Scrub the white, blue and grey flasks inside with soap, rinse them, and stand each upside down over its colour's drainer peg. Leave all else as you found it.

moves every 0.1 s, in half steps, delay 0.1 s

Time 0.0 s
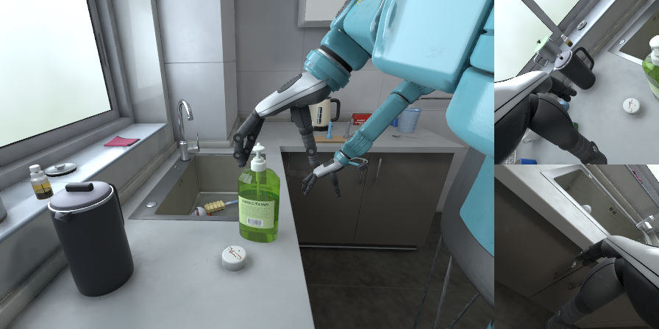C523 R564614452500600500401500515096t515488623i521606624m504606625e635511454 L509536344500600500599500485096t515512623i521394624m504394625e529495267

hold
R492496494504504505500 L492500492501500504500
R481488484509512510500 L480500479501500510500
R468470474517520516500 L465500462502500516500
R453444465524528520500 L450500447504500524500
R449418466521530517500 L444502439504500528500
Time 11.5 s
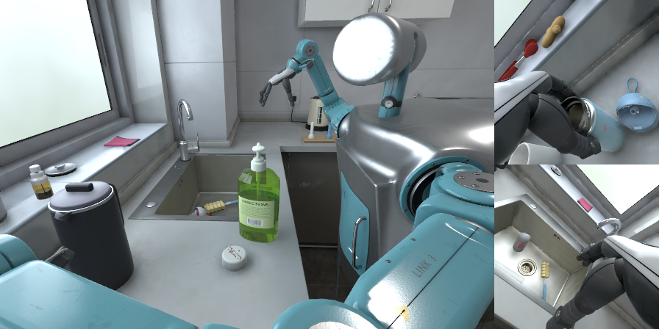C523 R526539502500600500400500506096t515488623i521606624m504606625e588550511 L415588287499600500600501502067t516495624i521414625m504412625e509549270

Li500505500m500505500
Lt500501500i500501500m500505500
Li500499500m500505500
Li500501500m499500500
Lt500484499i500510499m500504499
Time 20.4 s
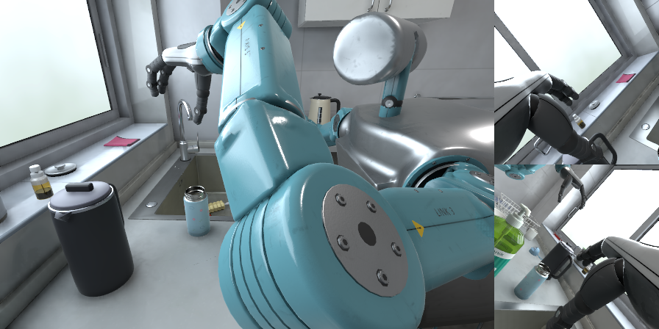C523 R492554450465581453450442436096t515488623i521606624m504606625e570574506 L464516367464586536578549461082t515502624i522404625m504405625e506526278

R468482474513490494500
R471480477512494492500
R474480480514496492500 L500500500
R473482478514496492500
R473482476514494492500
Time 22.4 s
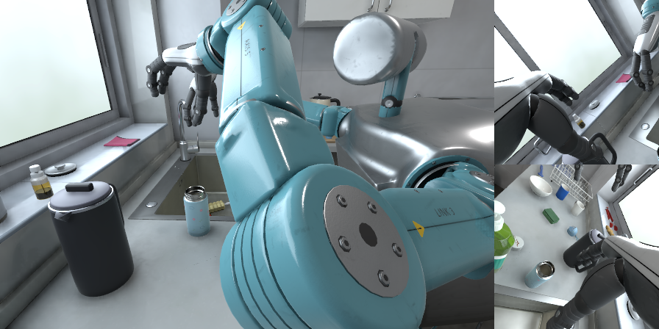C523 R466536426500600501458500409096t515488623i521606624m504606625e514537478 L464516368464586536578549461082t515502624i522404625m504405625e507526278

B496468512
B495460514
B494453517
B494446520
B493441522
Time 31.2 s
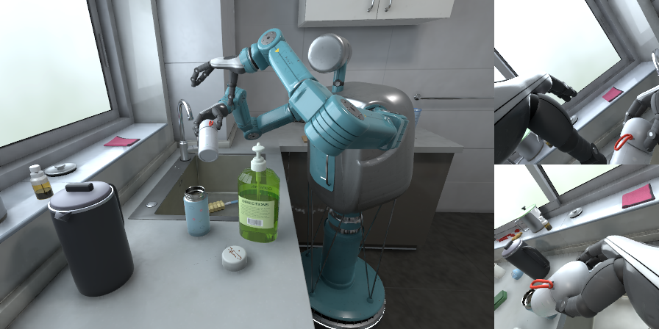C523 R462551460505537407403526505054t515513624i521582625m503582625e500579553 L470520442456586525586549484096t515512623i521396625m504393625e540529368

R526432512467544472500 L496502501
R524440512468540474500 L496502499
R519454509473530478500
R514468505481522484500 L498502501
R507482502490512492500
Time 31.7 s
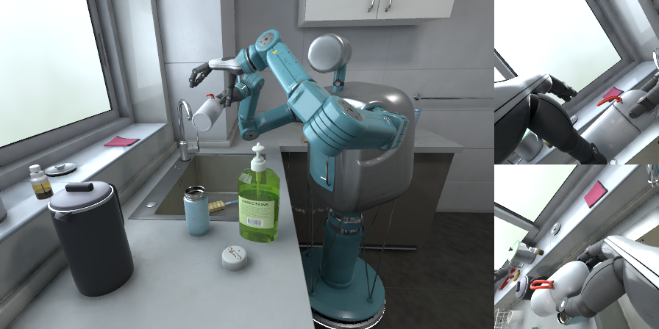C523 R468534463476512404419552527054t515513624i521582625m503582625e497575542 L469521442456586525586549484096t515512623i521396625m504393625e539529368

hold
hold
hold
L500500500
hold
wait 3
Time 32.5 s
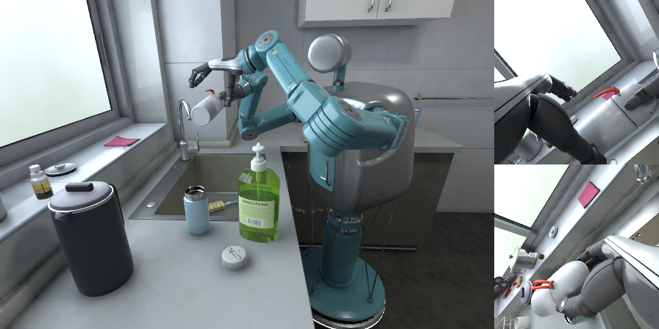C523 R468532463471509405423556529054t515513624i521582625m503582625e496574539 L469521442456586525586549484096t515512623i521396625m504393625e539529369

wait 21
Rt503541489i499471494m502484497
hold
hold
hold
hold
hold
hold
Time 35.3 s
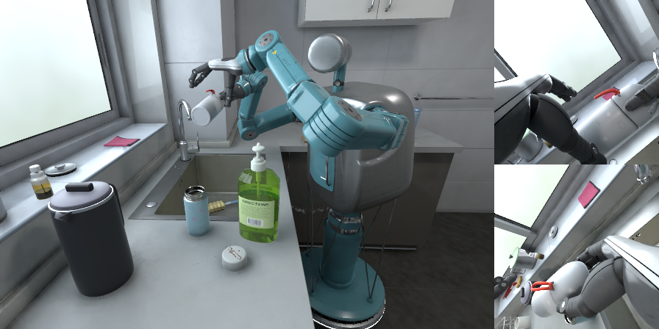C523 R468532463471509405423556529054t514512624i521581626m504582625e496574539 L469521442456586525586549484096t515512623i521396625m504393625e539529369

hold
hold
hold
Rt505541488i498472494
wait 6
Rt506541488
hold
hold
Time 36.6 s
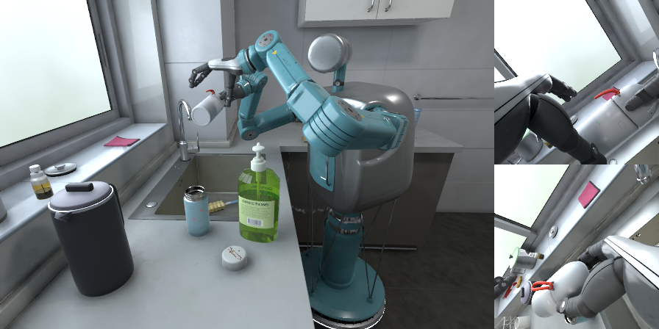C523 R468532463471509405423556529055t514512624i521581626m504582625e496574539 L469521442456586525586549484096t515512623i521396625m504393625e539529369

hold
hold
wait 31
Rt503541488 L493522504502496499500t500490502i500505501m500505500
L483544507506494498500i500505501
L476558511508494498500m500505500
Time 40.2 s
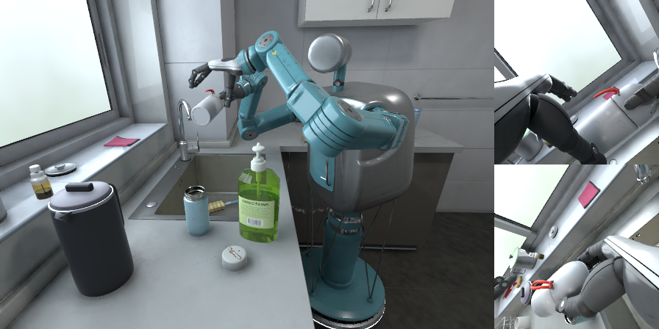C523 R468531463471509405423556529054t515512624i520582626m504582625e496574539 L469523442455586525586549485096t515510623i521397625m504394625e539530369

L476558511508494498500t500495500m500505500
R500498500 L478552512506496498500m500505500
L479546514t500497499i500495498m500505500
L479540514t500496500i500491498m500505500e490518509
L482534511t500495500m500505500e493512506
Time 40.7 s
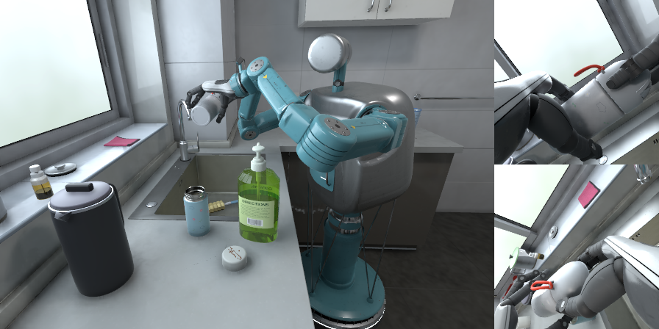C523 R468531463471509405423556529054t515512624i520582626m504582625e496574539 L463537445456585528587548491081t515500624i521405627m504403625e536539370

L489520505t500495500m500505500
L497508503t500496500m500505500
Lt500496500m500505500
Lt500496500m500505500
Lt500496500m500505500
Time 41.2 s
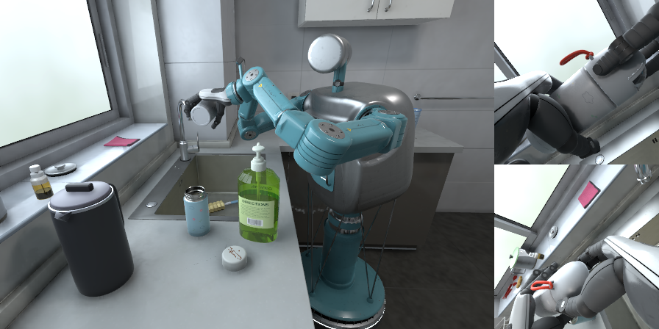C523 R468531463471509405423556529054t515512624i520582626m504582625e496574539 L460542447456585528587548491074t515494624i521398625m504411625e535540371

Lt500496500m500505500
Lt500496500m500505500
Lt500496500m500505500
Lt500497500m500505500
Lt500497500m500505500
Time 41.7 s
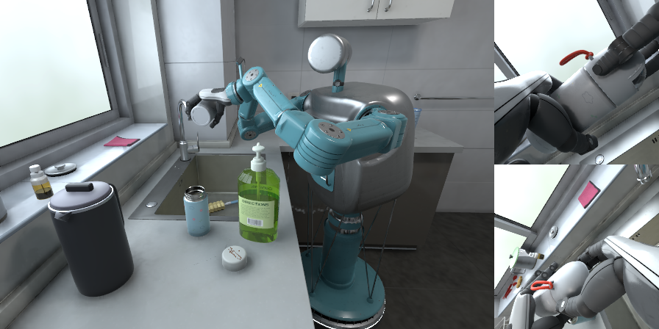C523 R468531463471509405423556529054t515512624i520582626m504582625e496574539 L460542447456585528587548491065t515488624i521398625m504418625e535540371

Lt500497500m500505500
Lm500505500
Lt500497500m500505500
Lm500505500
Lt500502500m500505500
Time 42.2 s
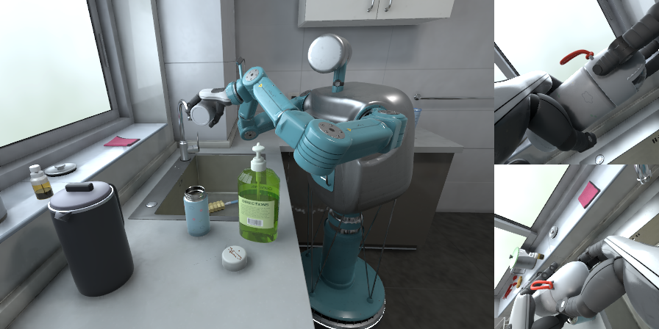C523 R468531463471509405423556529054t515512624i520582626m504582625e496574539 L460542447456585528587548491057t515484624i521398625m504426625e535540371

Lm500505500
Lm500505500
Lm500505500
Lt500501500m500505500
Lm500505500
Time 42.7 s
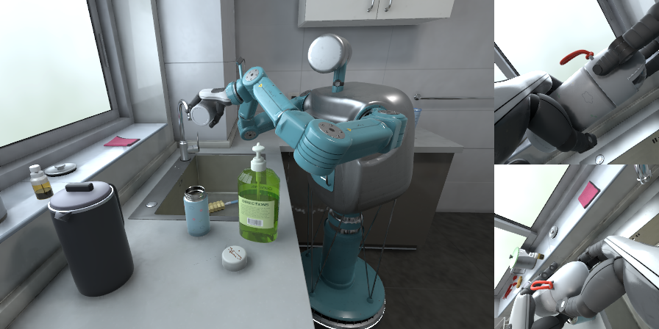C523 R468531463471509405423556529054t515512624i520582626m504582625e496574539 L460542447456585528587548491055t515486624i521398625m504434625e535540371

Lm500505500
Lm500505500
R500500500499500502500 Lt501492499i500504501m500502499
R500500500502498516500 L500500500499500498500t502476496i500514503m500506497
R500500500508496529500e505506532 L500500500499500496500t503463490i500524503m501510494
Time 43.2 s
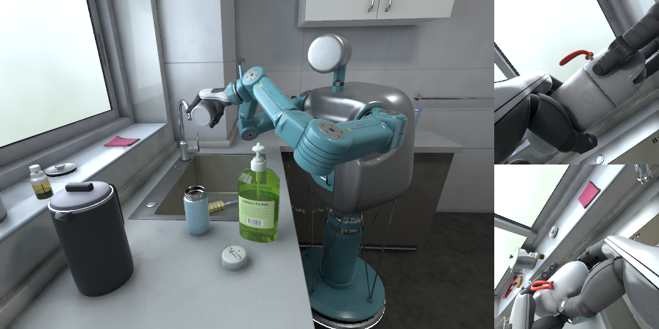C523 R468531463471509405422556529054t515512624i520582626m504582625e496574539 L460542447456585528587548491052t515486624i521399626m504439626e535540371

R501500502510494535500t504541488i500472493m500485497 L502498499498500494500t503466489i500521502m501513494
R501500502508494537500 L502500499498500494500t502469491
R500498500508494537500t496542488m501488498 L502502499498502492500t502472492i499519501m500510496
R500496500509494539500 L502502499498502492500
R501498502509494539500t489542488 L502502499498502492500i499518501
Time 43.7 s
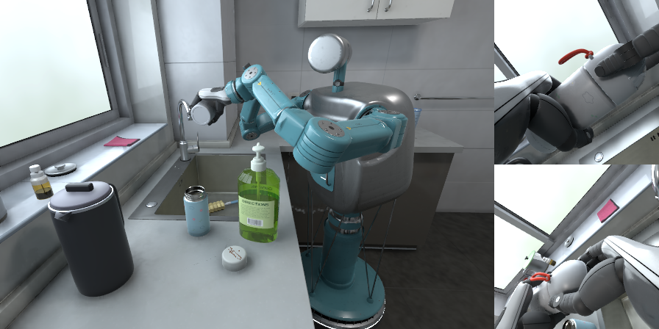C523 R468532463473508404409530528053t526512624i519581625m502578625e498577547 L460542447458587527589546491037t516477622i521408628m505443623e534539371

R501498502510494543500 L502504501497502490500
R499498502510492553500t488542488m503490498e521514552 L502502499497502488500t502470491m500508497
R499498502514490567500 L502500499497502488500
R497500503518488582500i500473494m502486497 L502498499497502488500
R497502503522486594500 L502500499496502487500
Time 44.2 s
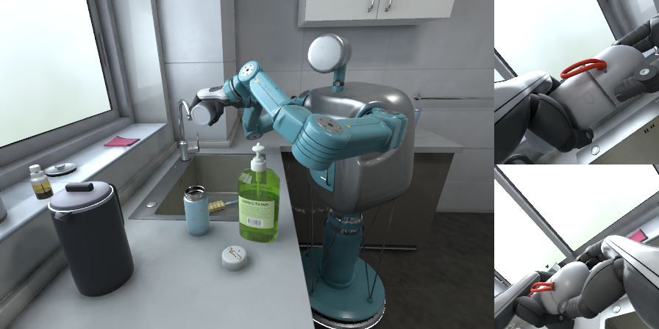C523 R469531463477507403404486522054t511512624i521581625m504582626e503580558 L461542447465590527591539489037t515478622i521408628m504443623e534538372

R497502503523486599500t506541489m501484497e529502560 L502500499496502487500
R497502503523486599500 L502498499496502487500
R497500503525486599500t508542489m500484497 L504498499496502487500i500516501m501507498
R497500503525486599500 L504500499497504488500
R497500503523484599500 L504500499497504488500
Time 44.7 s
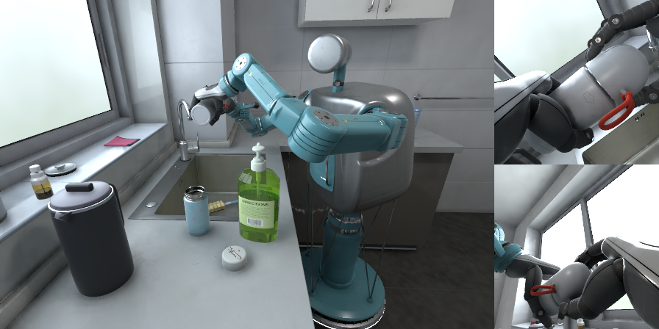C523 R469531463483511402450413499054t510512624i522580625m505582626e509581571 L461542447477594524595527487037t515478622i520408628m504443623e532535375

R494500502523484599500 L502498499497504488500
R494498502523484597500t506542488m500485497 L502498499496504487500
R495498504525484597500 L502498501497504488500
R497498503525484599500 L504498499497502488500t501470492i499515501
R498496501525484599500 L504498499497502488500
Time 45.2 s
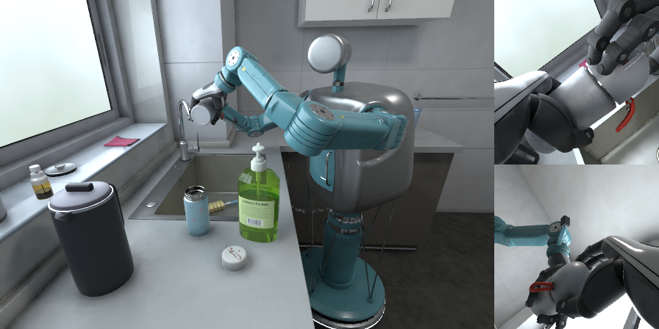C523 R469532464484518403539411477054t514511624i522580625m504581625e503578564 L462543447489597522598515484037t516478622i521408628m504443624e530532378

R498496501525486597500 L502498499496504487500
R498496501525486597500 L502498499496504487500
R499496502525484599500 L504498499497504488500
R499496502527484598500 L504498499497504488500
R499496502527486598500 L502498499497502488500
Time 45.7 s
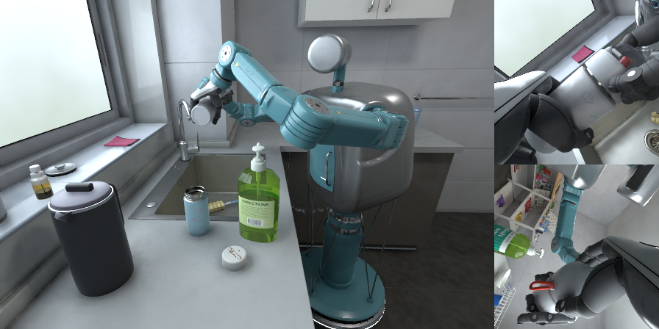C523 R468532464478522405595483474054t515512624i522581625m504581625e495561557 L464543446501598519598503482037t516478622i520408628m504443624e529530382

R499496504525486599500 L502498499496502487500
R501496504525486597500 L503498497496504487500
R501498504525486597500 L503498497496504487500t501471492i500514501m500507497
R501498504525486599500 L501498498497502488500
R502498506525486597500 L501500498497502488500
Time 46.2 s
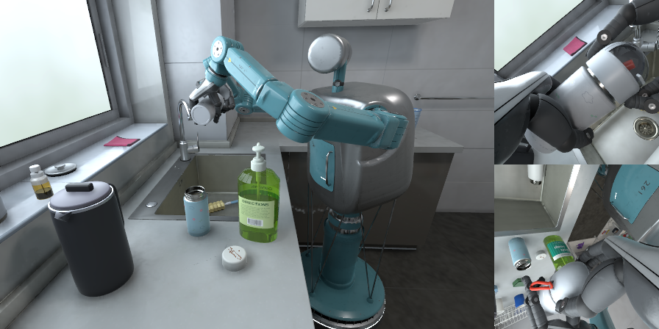C523 R468532464472521406572569493054t515512624i522581625m504581625e493546557 L465543446513598516597490479037t516478622i521408628m504443624e527527387

R503498503521488585500 L503500497497502488500
R503498503517492568500 L501500496497502490500
R501498504511496540500
Li500513501m500506498
R501498502501500502500
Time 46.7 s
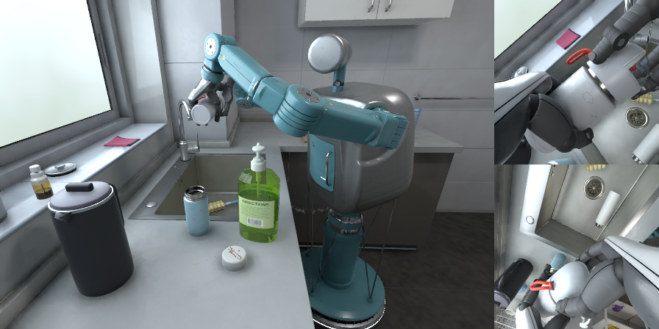C523 R468531465468516407513598513054t514512624i521581625m504581625e494540560 L465542446522597513596481478037t515478622i521408628m504443623e525525391

hold
R501500502t503532493i499479496m501489498
R499500498t501511499i500493499m500496499
R501500496t500499500i500501500m500501500
R502500499t500499500i500501500m500501500
R504500505t500499500i500501500m500502500
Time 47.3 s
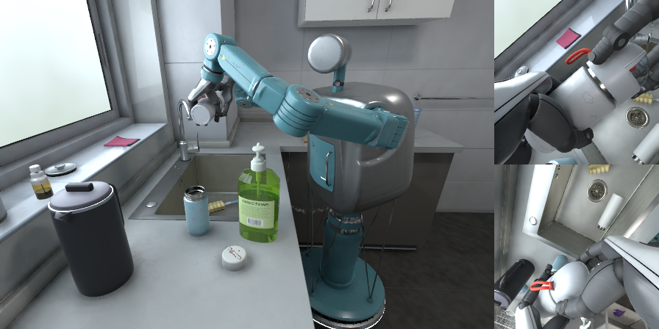C523 R468531464468517407511598514058t514510624i522583625m503583625e494540560 L465543446522597513596481478037t515478622i521408628m504442624e525525391

R504498513t501499500i500502500m500502500
R506496521t501495500i500505500m500505500
R507494527t501491500i500511500m501511500
R510494528499500496500t500491500i500511500m501513500 Lt503472493i499512501
R506496523496502485500i500506500m501507500 L500498500501498504500
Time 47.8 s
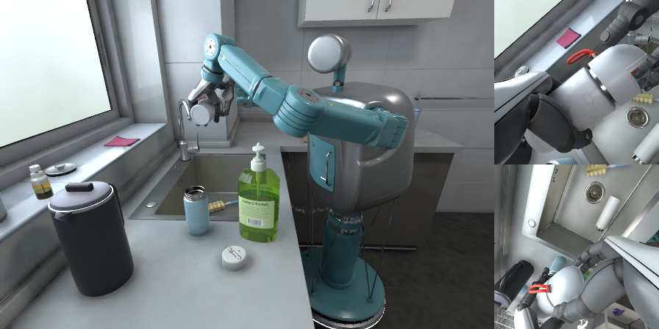C523 R469530469468516407512598513074t515503624i522591626m504592626e495540563 L465543446522597513596481478037t514477622i521408628m504442624e525526390

R504498515494504471500t500498500i499500500m500500499 L500498500503498510500
R502500508489506453500m500496500 L498498501504498513500
R501500502485510438500m500497500 L498500501505498517500e512502474
R498500501481512422500 L496500501506496521500
R500500500478514411500 L496498501505496526500
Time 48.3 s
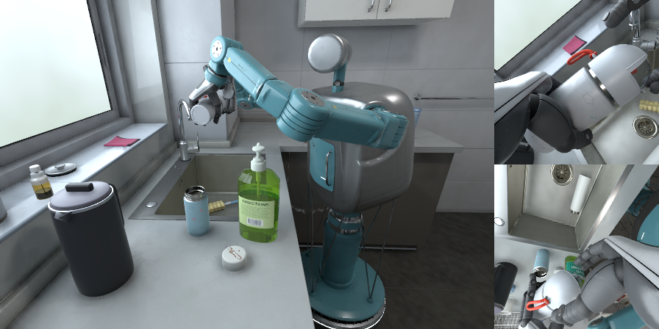C523 R470530472469520407550587502079t515499624i521594625m504594625e496542564 L464543446511598516598493480037t514478622i521408628m504442624e527527386

R499502498476516405500t500501500 L496500501507496527500
R498500501476516405500 L496498501508496529500t504472493i499512501m501506498
R500500500476514405500 L496498501508496529500
R500500500474514406500 L496498501507496527500
R498502501473516404500 L496498501507496527500
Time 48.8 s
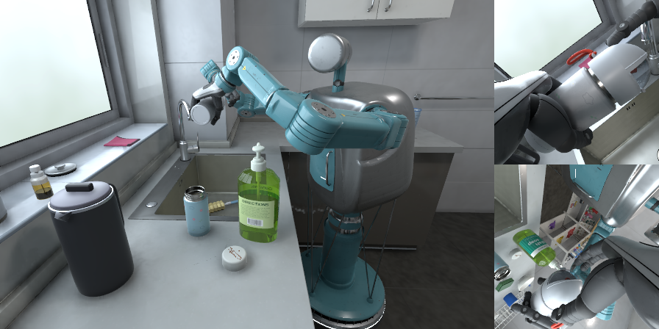C523 R470530472476524406597515479078t515500624i521594626m504593625e495552563 L462543447485596522597519484037t514478622i521408628m505442624e531531378

R498502501475516403500 L496498501507496527500
R500500500476516405500 L498498501507496527500
R502500499477514409500 L498498501507496525500
R501502502479512423500 L498498499506496521500
R500502500485510444500 L498498501504498515500
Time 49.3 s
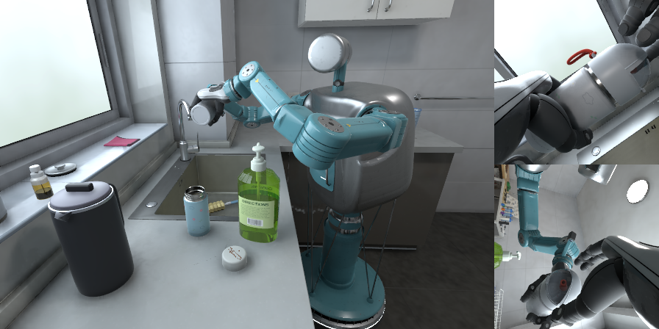C523 R470530472482522404568433472078t515500624i521593626m504593625e501568568 L460542447461588527590543490037t514478622i521408628m505442624e534538372

R502502499492506469500 L500498500503498510500
L500498500
L500500500
Lt505472493m500505498
R499500498t500503500i500498500m500497500
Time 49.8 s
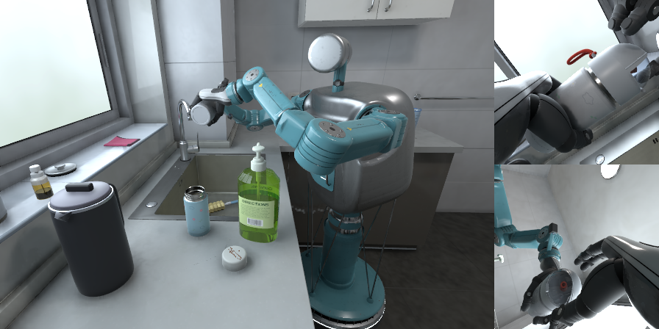C523 R470531472483520404552419474078t515500624i521593626m504593625e504572571 L460542447456585528587548492037t514478622i521408628m505442624e535540371

R496502487t500505500i500496500m500495500
R495504474t500505500i500496500
R493504469t500505500i500496500m500495500
R493504469t500505500i500496500m500495500
R496504476t500505500i500496500m500495500
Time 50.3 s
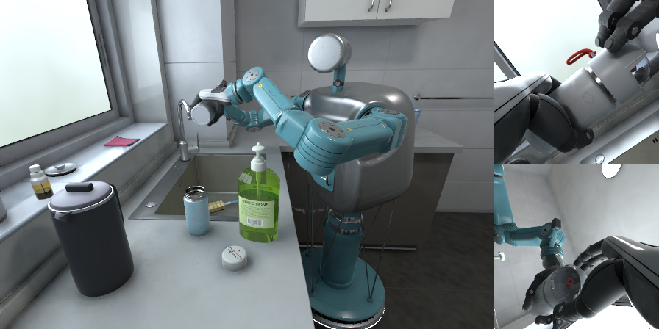C523 R469531467483520404553419474067t515506624i521589625m504587625e503573568 L460542447456585528587548492038t515478622i521408628m504442624e535540371

R496502485t500504500i500496500m500495500
R498502492t500504500i501495500m500495500
Rt500499500m500495500
Rt500507500i500496500m500498500
Rt501524497i499487499m500494498
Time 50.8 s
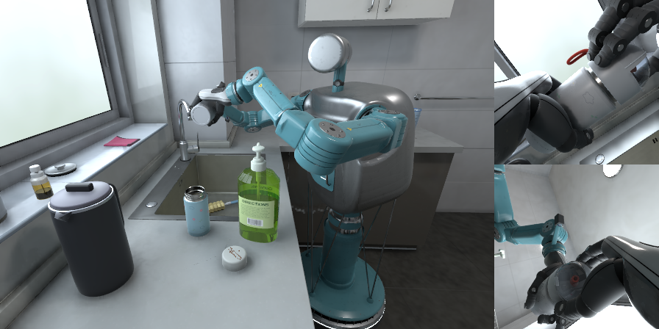C523 R468532464483520404553419474059t515508624i521583625m504582626e501573565 L460542447456585528587548492038t515478622i521408628m504442624e535540371

Rt503539492i499478497m500489498
Rt503541489i499475495m500486496
Rt503541488i499472494m500484496
Rm500483496
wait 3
R499498498502498514500 L502500501499502496500
R499498498507494531500 L502500501497502490500
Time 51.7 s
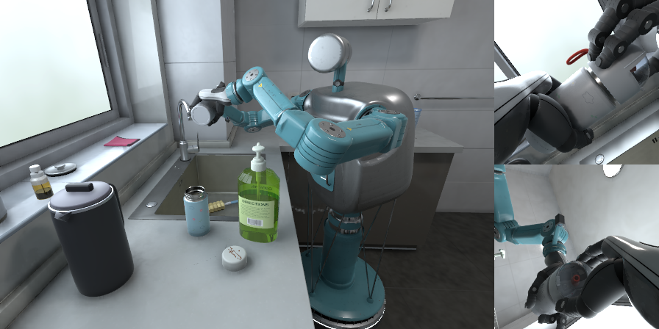C523 R468532464483520404553419474055t515512624i521583625m503582625e501573565 L460542447456585528587548492038t515478622i521408628m504442624e535540371

R500498500511492549500 L502500501496502487500
R500498500515490562500 L502500501495502483500
R499498498519488578500 L504500499494504477500
R499498498525486591500 L504500499493504473500t502472493m500504499
R502500499527484596500 L504500499493504473500
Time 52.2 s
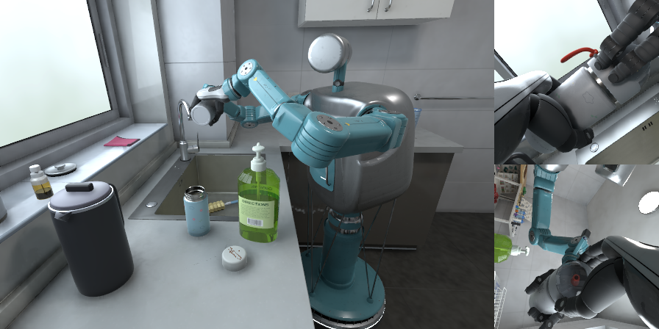C523 R468532464480522404585456472055t516512624i521583625m503581625e497564561 L461542447469591526593535488038t516478622i520408628m504442624e533536373

R502500499525484597500 L506498500493506473500
R500498500525484597500 L506498498493506473500
R500498500525486597500 L504498501493504473500
R501498502525486597500t500541489m502484497 L504498501492504471500
R501500504527486596500 L506498500492506471500
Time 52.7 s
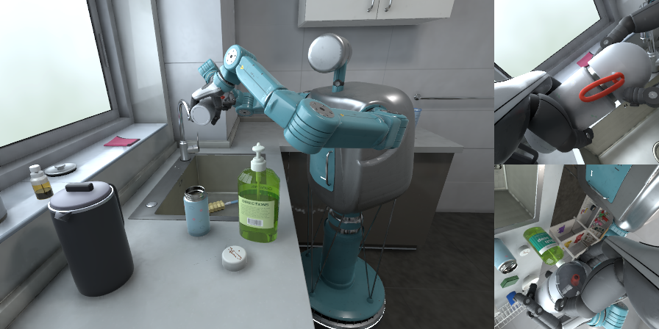C523 R468532464473522406588544485055t516512624i521583625m503581625e493548558 L463543446493598521598510483038t515478622i520408628m504442624e530531380

R501500504527484596500 L506498498493506473500
R501498504525486593500 L504498499493506475500e489474534
R501498504519488578500 L504498499494504479500
R501498504513492556500t506541489i499473495m501483496 L504498499496502485500
R501500502508496531500 L501500498496502493500
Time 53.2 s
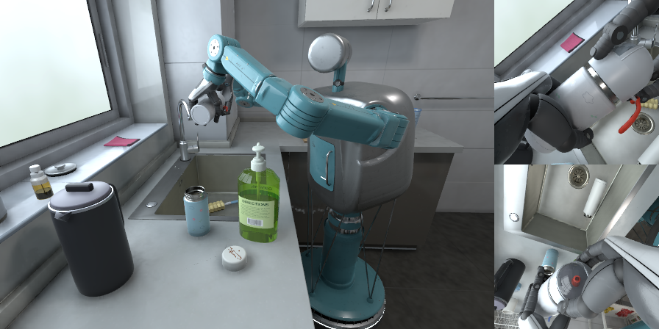C523 R468531465468517407525596509055t512512624i521582625m504582626e495539561 L465542446518597515597485479038t515478622i520408628m504442624e527525388

hold
L500500500500500500500
hold
R501500502
R504498515
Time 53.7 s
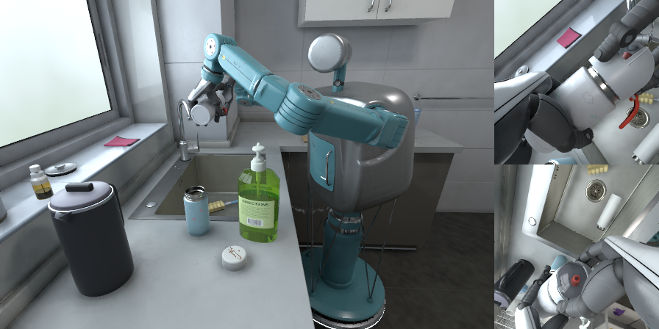C523 R468531466468516407512598513055t513512624i522582625m505582625e495538562 L465543446522597513596481479038t515478622i520408628m504442624e526524390

R508496531
R512492544t506541489
R513492546
R508496531
hold
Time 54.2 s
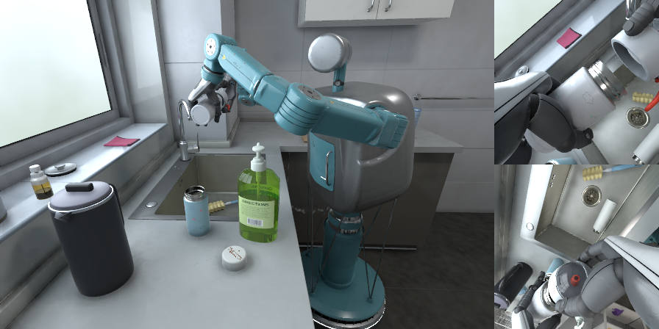C523 R471530475468516407512598513055t516512624i522582625m505582625e498539569 L465543446522597513596481479038t515478622i521408628m504442624e526524390

hold
hold
R487510497508490506500
R472524497516480514500
R453538496525472522500
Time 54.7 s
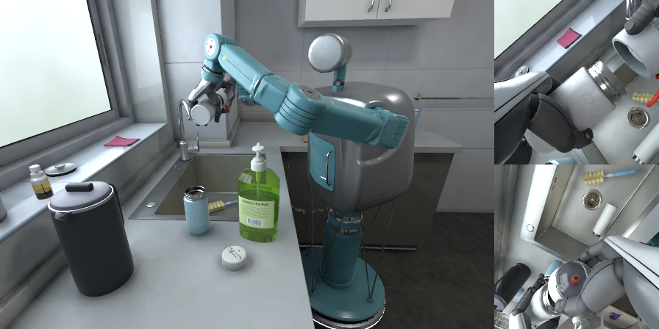C523 R470530475470518406510598515055t516512624i522582625m505581625e498539569 L465543446522597513596481479038t515478622i521408628m504442624e526524390

R441548496531464529500
R434554495534458532500
R432558496536456534500
R431560496538456533500
R429560497538454533500
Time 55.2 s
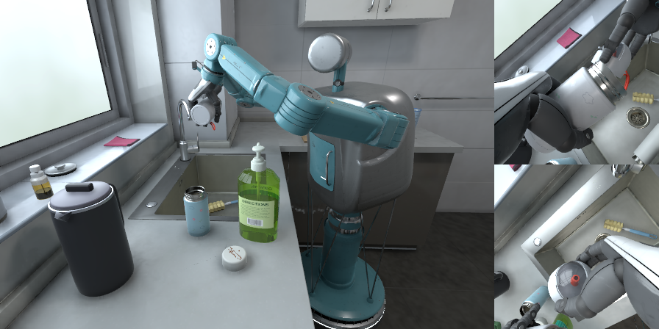C523 R456544474495539408476589539055t516512624i522582625m505581625e495540561 L465543446522597513596481479038t515478622i521408628m504442624e526524390

R429558497536454534500
R431560498537454536500
R433560498537456536500
R434560495536456534500
R434560495538454533500
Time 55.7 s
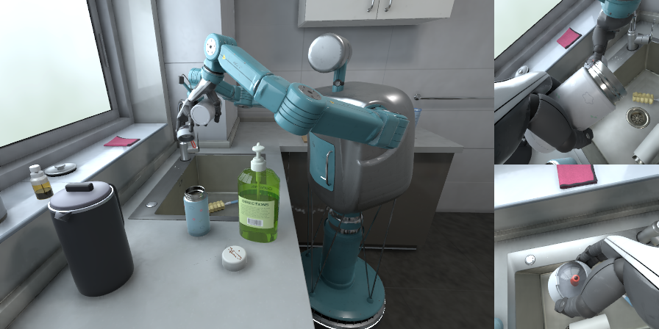C523 R437563474515572432431557545055t516512624i522582625m505581625e492540549 L465543446522597513596481479038t515478622i521408628m504442624e526524390

R434562495539454535500
R436564495538454533500
R438566494538454533500
R442572493538454533500
R444580493536456534500
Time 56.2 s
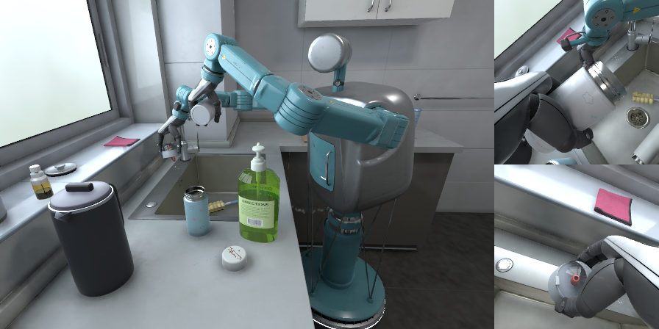C523 R420581474513594469405520522055t516512624i522582625m505581625e491541536 L465543446522597513596481479038t515478622i521408628m504442624e526524390

R453588494531462529500
R465592495525470522500
R481580497514484513500
R493564498
R498546501
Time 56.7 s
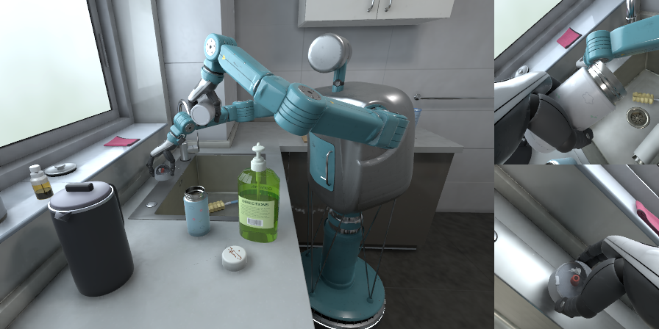C523 R410603475500600492400500498055t516512624i522582625m505581625e492551525 L465543446522597513596481479038t515478622i521408628m504442624e526524390

R501534498
R499516498
hold
R500502500 Lt504472493m500504499
hold
Rt503532493i498479497m500488498
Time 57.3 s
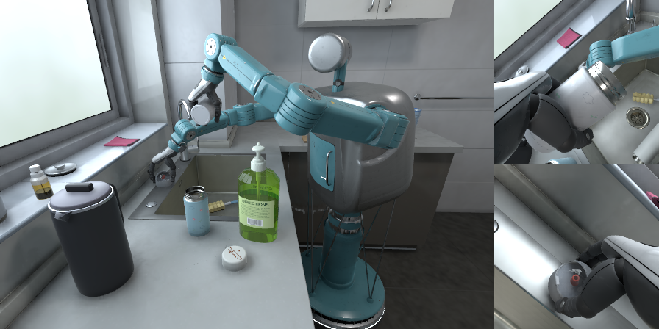C523 R410609474500600492400500498055t516512624i522582625m505581625e492554524 L465543446522597513596481479038t515478622i521408628m504441625e526524390

Rt501511499i499493499m500496499
Rt500499500i500501500m500501500
Rt500499500
R500502500t500499500i500501500m500502500
Rt500499500i500502500m500502500
